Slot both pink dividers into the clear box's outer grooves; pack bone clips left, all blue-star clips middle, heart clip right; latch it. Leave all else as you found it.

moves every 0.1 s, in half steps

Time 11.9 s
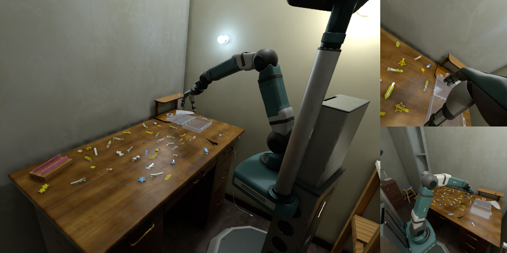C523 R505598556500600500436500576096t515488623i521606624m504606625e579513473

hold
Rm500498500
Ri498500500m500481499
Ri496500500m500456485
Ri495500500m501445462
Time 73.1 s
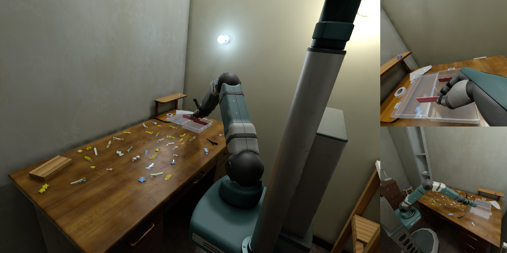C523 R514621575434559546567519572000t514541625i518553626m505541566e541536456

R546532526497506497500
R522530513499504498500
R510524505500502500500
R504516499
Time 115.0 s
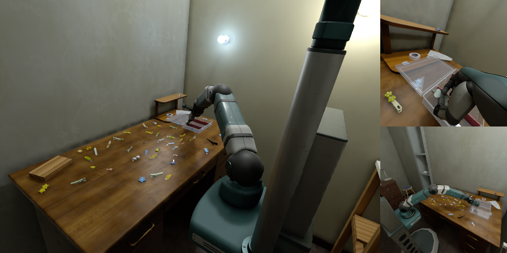C523 R507634578464593511525498597003t518531606i519554608m507544568e538551464

R501510502
hold
hold
hold
Ri500499500
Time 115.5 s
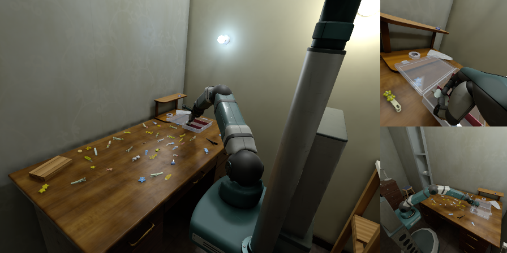C523 R507635578464593511525498597003t518531606i519554608m507544568e538551465

Rt500499500i500499500
Rt500498500i500502500
Rt500495500i500505500
Rt499491501i498514499m500500502
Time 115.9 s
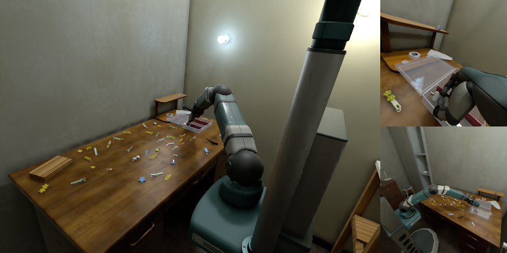C523 R507635578464593511525498597006t518529606i519556608m507544568e538551465

Rt499496500i498512500m500499503
Rm500500505
Rt500502500m500500504
Rt500501500m500500503
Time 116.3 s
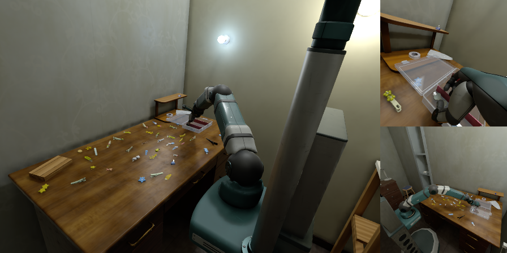C523 R507635578464593511525498597016t517525606i517568608m507543572e538551465

hold
R503494500m500500501
R504486499
R515484495500496494500
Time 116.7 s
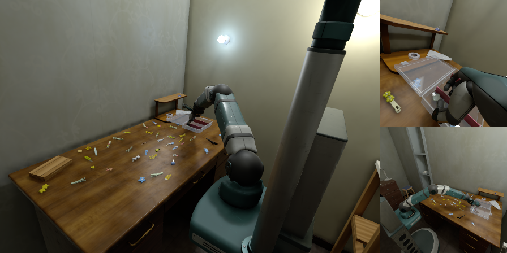C523 R508633578465593511525498597015t518525607i517568608m506543574e538551464

R528488489501492489500
R550494484503488482500
R568498479505482475500
R580500474504480471500
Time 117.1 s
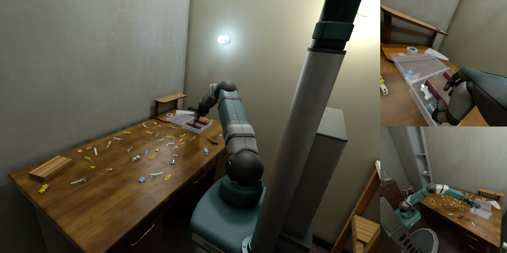C523 R520633574477597511514492599015t518525607i517568608m506543574e542546462

R582502472502478469500
R584502473502478469500
R584504473502478469500
R584504473502480469500
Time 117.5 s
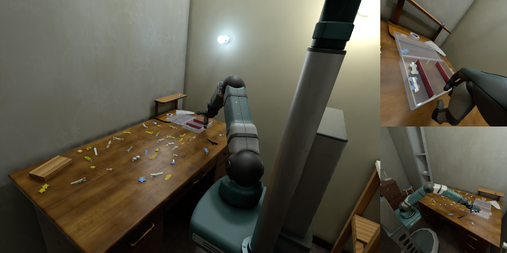C523 R537633569497599511497489599015t518525607i517568608m506543574e548540459

R584506473501480470500
R584504473500480469500
R586504474500478469500
R583504474498480470500
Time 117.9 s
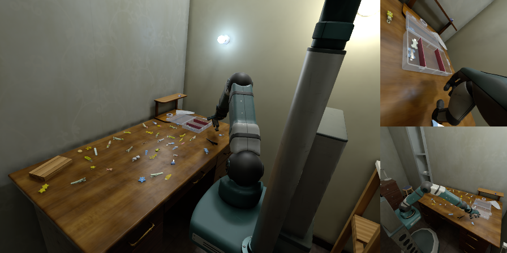C523 R555634563517598513480491598015t517525607i517568608m506543574e553536457

R579506475498482473500
R566504478499484477500
R545502485499490483500
R528502492499494490500
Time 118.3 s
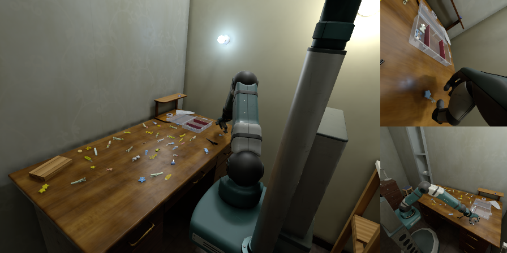C523 R567635560529595514470495595015t517525607i517568608m506543574e558534455

R517502496498496494500
R510500497
R506500498
R504500499500500500500
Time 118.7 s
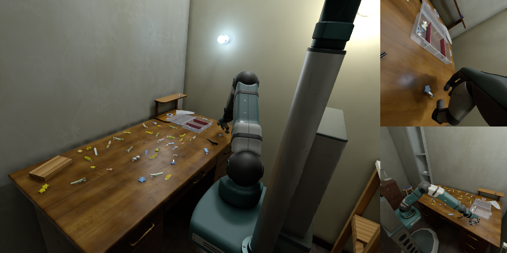C523 R569635559531594514469497595015t517525607i517568608m506543574e558534454

hold
hold
hold
R484510493502494496500
R470522489503490495500
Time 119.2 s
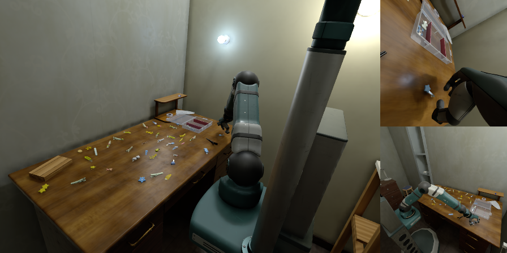C523 R568636559532594514467497594015t517525607i517568608m506543574e558533454

R471528491503490495500
R482530494502494496500
R492526497
R496518498
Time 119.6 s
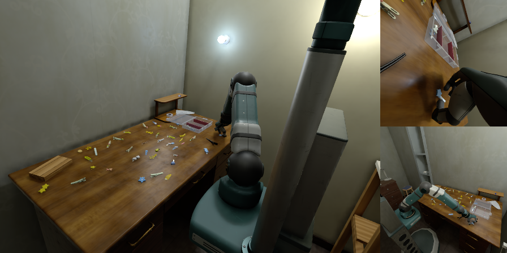C523 R564641557534593517462496592015t517525607i517568608m506543574e557535456

R500510500500500500500
R500508500
hold
hold
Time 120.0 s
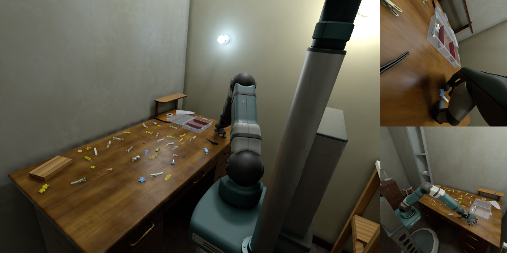C523 R564643557534593517462496592015t517526606i517568608m506543574e557536457

hold
Rt501505500i501495500
hold
Ri501495500
Ri500495500
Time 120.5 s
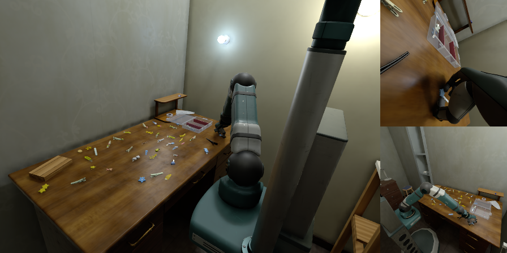C523 R564643557534593517462496592008t518530606i518563608m507543574e557536456

Ri500495500
Rt500497500i501495500
Ri501495500
Ri500495500
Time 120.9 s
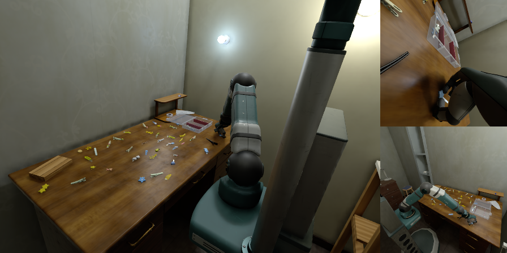C523 R564643557534593518462496592007t518528606i519557608m507543574e557536457

Ri500495500
Ri500495500
Ri500499500
Rt500503499i500499499m500500499
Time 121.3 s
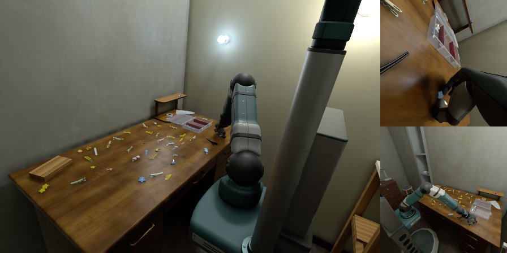C523 R564643557534593517462496592006t518527606i519554607m507543574e557536457

Rt500505499i500498498m500500497
R500502500
R500500500i500496499m500500497
R500494500t500502499m500500497
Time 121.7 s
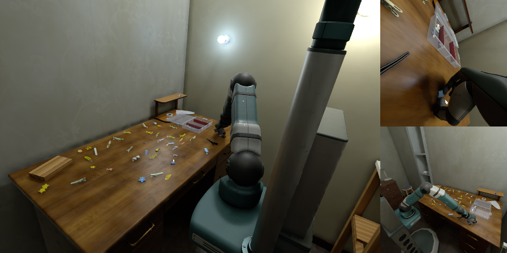C523 R564643557534593517462496592003t518531606i519554607m507543570e557536456

R500488500i501496498m500500497
R500480500i501497498m500500497
R500470500t500500499i500498499m500500497
R500462500m500501498
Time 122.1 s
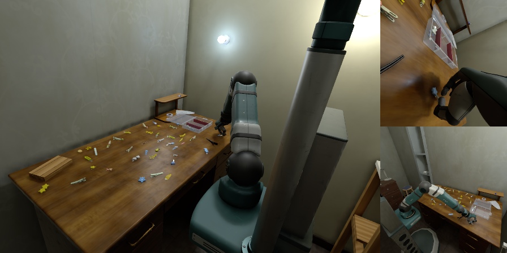C523 R564638557534593517462496592001t518531605i519551606m507544567e556534455

R500464500t500501500i500499501
R501474502t500504501i500500501m499500508
R500488500i500500501
R500496500t500504501
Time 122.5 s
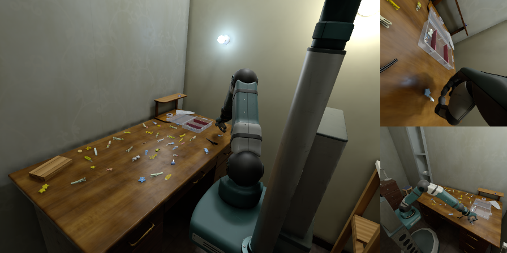C523 R564634557534593517462496592000t518534606i519551607m506543573e556531453

Rt500505500m500500502
R500496500t500495500i498512500
R500480500t500489501i498517500
R500468500
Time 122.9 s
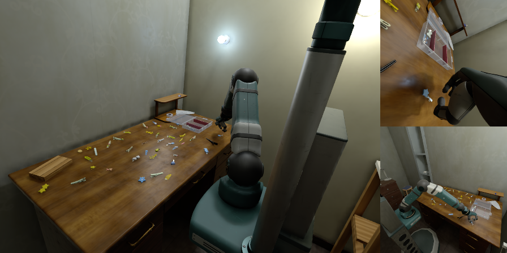C523 R564631557534593518462496592010t518529607i518564608m506543574e556531452

R500468500i499507500
R500480500t500498499
R500490500
hold
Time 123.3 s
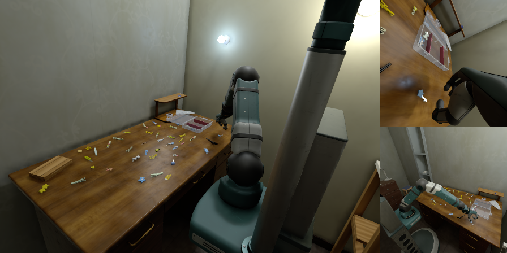C523 R564627557534593517462496592015t518526606i517568608m506543574e556529450

hold
R502516499498502501500t499501500i500499500
R503534500500504503500t499502499i500498499
R503550500498504504500t499500500i500499500
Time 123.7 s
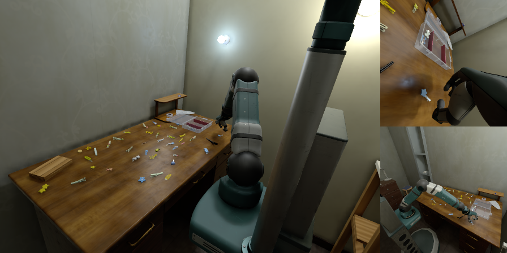C523 R564632557533593517464496593013t517527606i517567607m506543574e556530451

R504558499498506504500t500501500
R503550497
R502538499
R500524500500500500500
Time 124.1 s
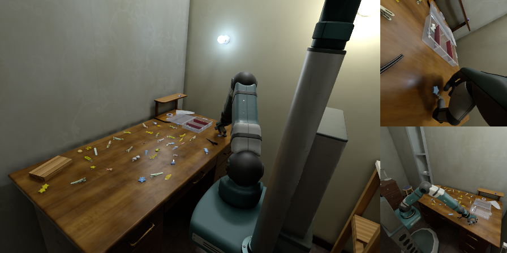C523 R565641557531594515466496594013t517527606i517567608m506543574e557535455

R500516500
R500510500
R500506500
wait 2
Rt501504500i501495500
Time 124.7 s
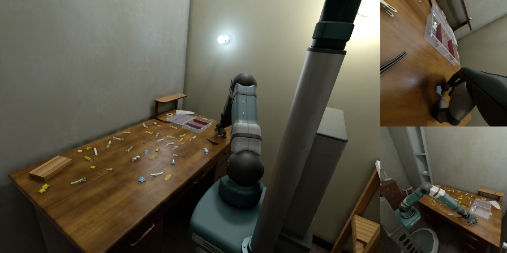C523 R565643557531594515466496594013t517527606i517567608m506543574e557536457

hold
Ri501495500
Rt500503500i500495500
Ri500495500
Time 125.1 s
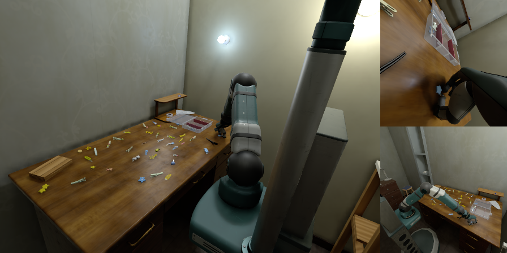C523 R565643557531594515466496594005t517532606i518561608m506543574e557536457

Rt500498500i500495500
Rt500496500i500495500
Ri500496500
Ri500496501
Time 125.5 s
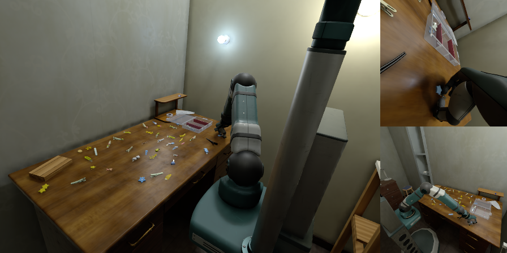C523 R564643557531594515466496594006t517529606i519556607m506543574e557536457

Ri500496500
Ri500496500
R499504498t500502500i500499499
Rt501505499i501498499m500500497
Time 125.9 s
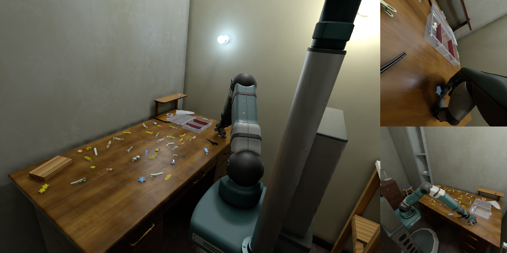C523 R564643557531594515466496594004t517529606i519553607m506543574e557536457

Rt501505499i501498499
R500500500t501504499m500500497
R502494499t500503499i500497499m500500497
R502488499t500502500i500498500m500500497
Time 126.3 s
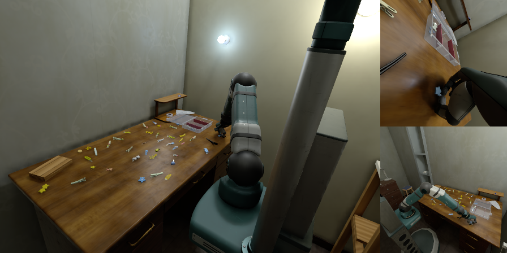C523 R564642557531594515466496594000t518534605i520551606m506543570e557536456

R501478502m500500497
R501470502m500500497
R500462500i500498500m500501498
R500466500m500501500
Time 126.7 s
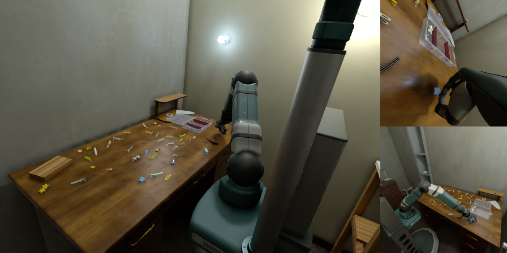C523 R565636557531594515466496594000t518535606i520550607m506544566e557533454

R500472500i500497499m500500501
R500484500
R500492500t500502499
hold
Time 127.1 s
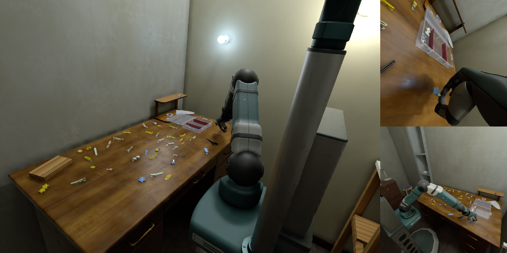C523 R564633557531594515466496594000t518535606i519550608m506544567e557531453

hold
hold
R482498513498498501500
R464496528500496503500
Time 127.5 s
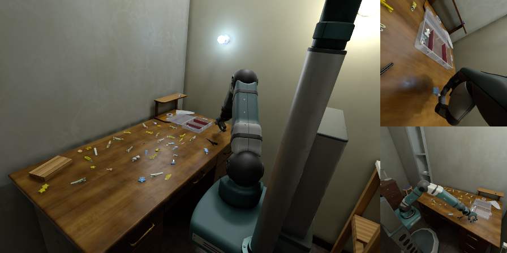C523 R562633559531594515465497594000t518535606i519550608m506544567e556532453

R441494545498494504500
R428490554500494506500
R417488560500494506500
R417490563500494506500
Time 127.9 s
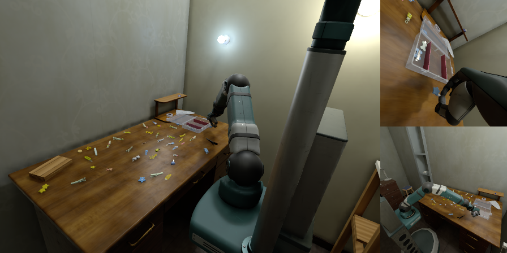C523 R548631570527595515461496592000t518535606i519550608m506544567e551538458

R417490563497494505500
R416490561498494504500
R416492561500494506500
R416500561500494506500i501496497
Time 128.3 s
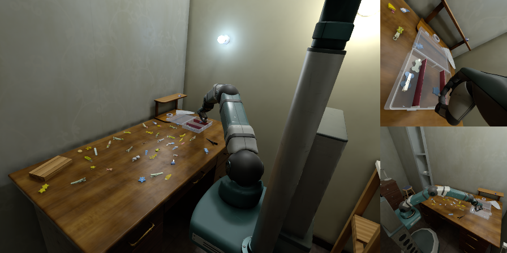C523 R531629582523596514458497590000t518535606i519550608m506544567e545551465

R425516556498496504500
R438532548498496504500
R462540527t499502499i501495497
R483540511t499503499m500501499
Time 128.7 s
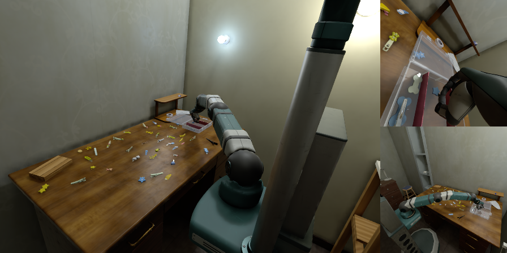C523 R520636590521597513456498590000t518535606i520550608m506544567e540572472

R497528503t499502499m500501498
R498522501i500497498m500500499
R498514501m500500501
R500510500t500502499
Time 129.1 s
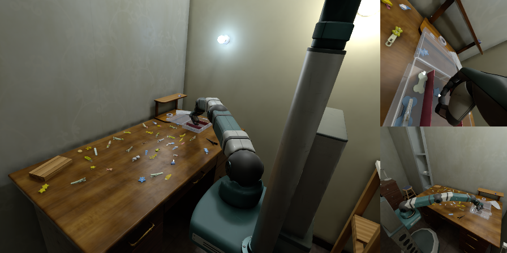C523 R520641590520597513456497590000t517535607i519549607m506544567e539576473

R500504500
hold
hold
Rm500500501
Rt500501500i500499500m500500501
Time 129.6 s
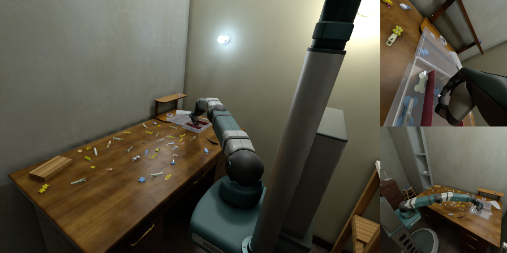C523 R520641590520597513456497590000t517534607i520549607m506544567e539576473

Rt500499500i500501500m500500499
Rt500496500i499503500m500500499
Rt500494501i499506500
Rt500489500i498517500m500499503
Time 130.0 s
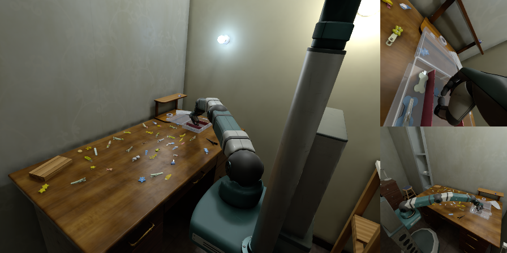C523 R520641590520597513456497590002t517531607i519552607m506544567e539576473

Rt500494500m500499505
Rt500498499i499511501m500500505
Rm500500504
Rm500500503
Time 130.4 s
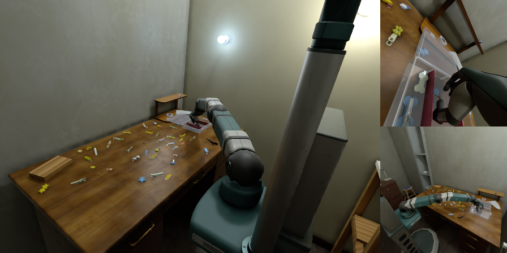C523 R520641590520597513456497590015t517526607i518567608m506543573e539576473

hold
hold
R500498500
R500488500
R500474500
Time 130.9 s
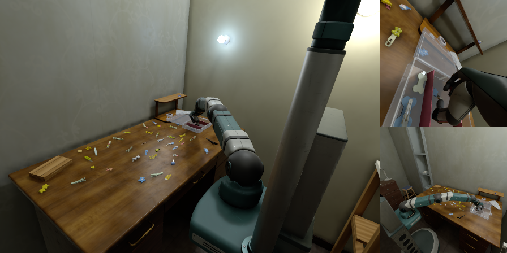C523 R520640590520597514456497590014t517526607i518568608m506543574e539575473

R499458498
R495446494
R478438471500496500500
R459442440500492500500
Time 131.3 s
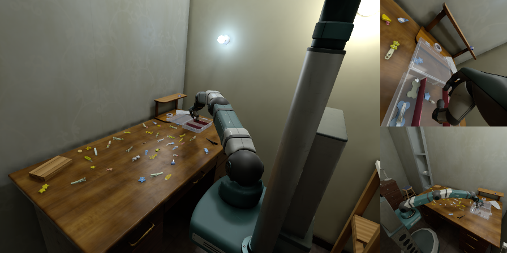C523 R517629587520597514454497589014t517526607i518568608m506543574e539566471

R444458416500490500500
R437478407500488500500
R434494404497488500500
R433498402497486500500
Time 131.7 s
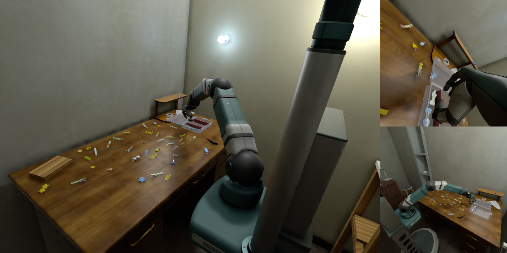C523 R505624568519597516447496585014t517526607i518568608m506543574e535543459

R432498405497486500500
R432498405497486500500
R431498404498486501500
R431498404500484500500
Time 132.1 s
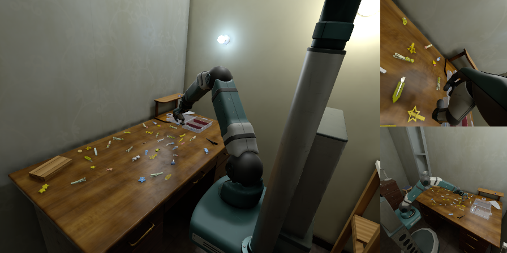C523 R491624549517597518438496579014t517526607i518568608m506543574e531531448

R430498405499482498500
R428498406497482500500
R427498408498482501500
R425498409498482501500
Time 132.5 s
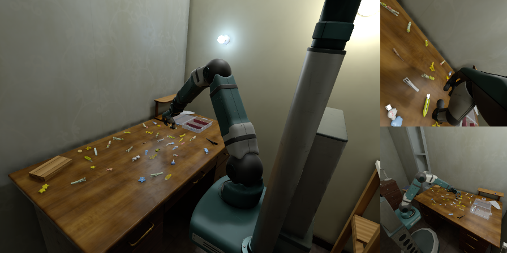C523 R477623530515597520429496570014t517526607i518568608m506543574e527523439

R423498410497480500500
R422496411499480498500
R421496410500480500500
R419496411498480501500
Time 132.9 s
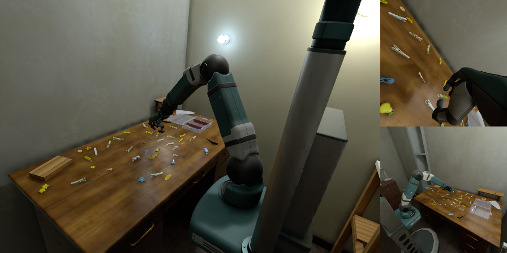C523 R462623512512597522420497559014t517526607i518568608m506543574e524520431

R418496413498478501500
R419498411500478500500
R422496409500478500500
R425496406500478500500
